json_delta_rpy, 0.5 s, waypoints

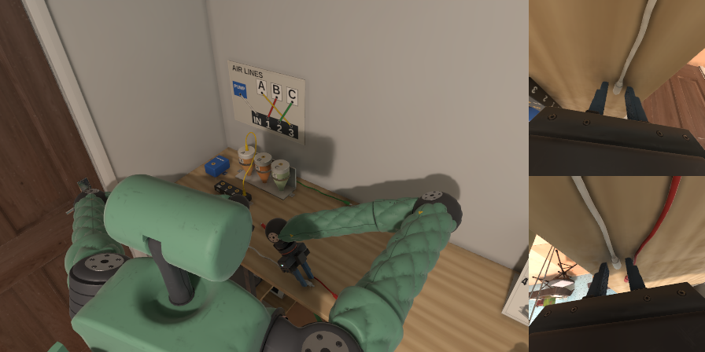R 550 -67 21, -17 -55 -82, 96 -29 0, 30. L 672 324 21, 15 48 -87, -96 29 0, 31. Base. Camera -198 -292 1094, 71 34 -61, 38 -92 -6

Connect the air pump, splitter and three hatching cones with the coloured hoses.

{"right": {"position": {"x": -0.2, "y": -0.9, "z": -3.6}, "rotation": {"roll": 0.1, "pitch": -0.1, "yaw": 0.0}, "grip": 0.00}, "left": {"position": {"x": -0.1, "y": -0.8, "z": -3.4}, "rotation": {"roll": 0.2, "pitch": 0.3, "yaw": 0.0}, "grip": 0.00}}
